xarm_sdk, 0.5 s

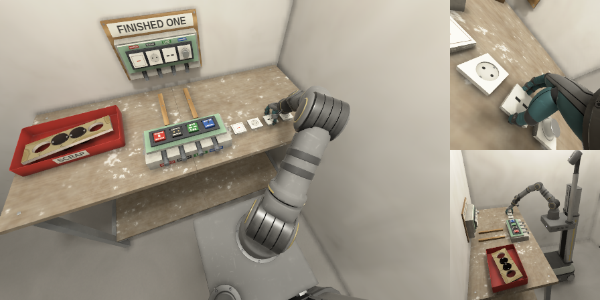R 514 -290 19, 0 0 -100, 100 -1 0, 53, tips 12 7 105, 20 72 105, 5 73 105. Base. Camera 7 133 642, 54 -19 -82, -34 -94 0
arm.set_servo_cartesian([514.5, -289.5, 19.3, 179.9, 0.2, 89.2])
arm.set_gripper_position(555)
arm.move_thumb(12.4, 7.1, 104.8)
arm.move_index(20.1, 72.1, 105.3)
arm.move_middle(5.2, 72.6, 105.2)
base.move(0.0, 0.0, 0.0)

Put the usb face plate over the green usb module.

arm.set_servo_cartesian([517.0, -254.2, 107.5, 179.9, 0.2, 89.2])
arm.set_gripper_position(400)
arm.move_thumb(15.1, 45.0, 94.7)
arm.move_index(18.7, 51.6, 102.4)
arm.move_middle(4.6, 51.9, 100.2)
